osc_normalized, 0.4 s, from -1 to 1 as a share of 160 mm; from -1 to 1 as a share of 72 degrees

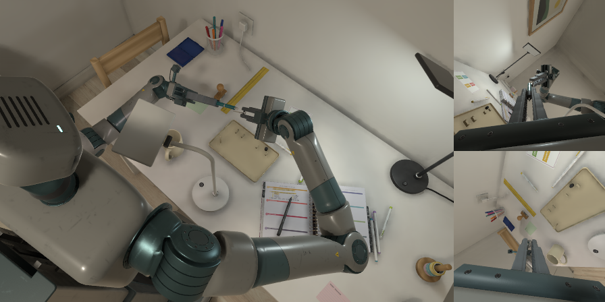R 564 -96 257, 27 68 -68, -79 -24 -56, 12. L 568 32 211, 7 -96 26, -52 18 84, 12. Base. Camera 61 -329 1120, 37 22 -90, 53 -85 1

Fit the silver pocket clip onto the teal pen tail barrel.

[0.020, 0.088, -0.034, 0.004, 0.010, -0.008, 0.88, 0.001, 0.002, -0.001, 0.000, 0.000, 0.000, 1.00, 0.000, 0.000, 0.000]
